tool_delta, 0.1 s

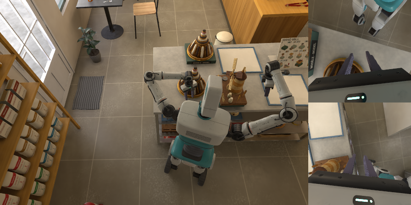R 737 1175 799, 24 97 -8, -31 0 -95, 32. L 241 1448 952, 12 99 -12, -91 5 -42, 50. Base. Camera 1565, -4 85 53, 100 4 0

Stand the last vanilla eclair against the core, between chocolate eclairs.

R500500500500500500500 L524534483502532486510
